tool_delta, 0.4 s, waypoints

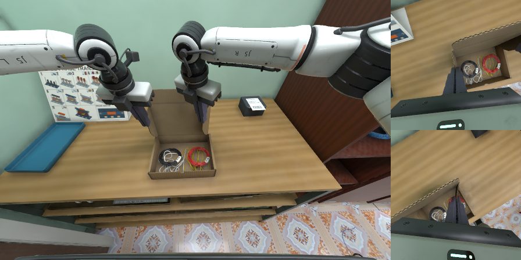R 26 327 364, 14 97 18, 81 -1 -59, 2. L -180 326 342, 2 97 24, 100 0 -9, 2. Base. Head 0 47. Camera 531, 0 73 68, 100 0 0

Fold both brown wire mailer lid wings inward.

R506473501487501554498 L500501500500500500498 B500500500 E500499
